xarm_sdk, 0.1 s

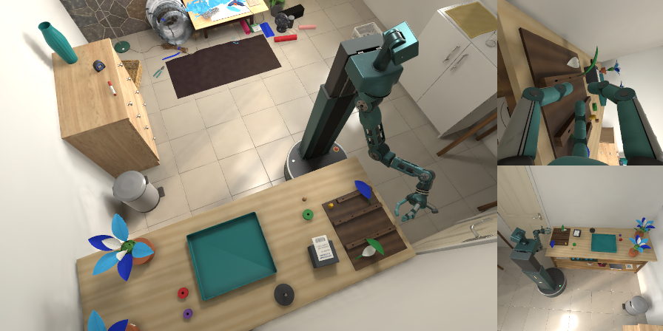R 633 45 104, 45 -86 -24, -61 -49 63, 29, tips 0 -23 152, 20 11 152, -20 11 152. Base. Camera 714 -793 1478, -39 10 -92, 28 96 -1
arm.set_servo_cartesian([632.8, 45.4, 103.6, 110.7, -47.8, 11.9])
arm.set_gripper_position(164)
arm.move_thumb(0.0, -22.6, 152.2)
arm.move_index(19.6, 11.3, 152.0)
arm.move_middle(-19.5, 11.3, 152.3)
base.move(0.0, 0.0, 0.0)

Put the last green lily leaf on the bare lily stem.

arm.set_servo_cartesian([656.7, -6.8, 96.4, 104.7, -50.9, 9.2])
arm.set_gripper_position(163)
arm.move_thumb(0.0, -22.5, 152.2)
arm.move_index(19.6, 11.0, 151.9)
arm.move_middle(-20.0, 11.6, 152.5)
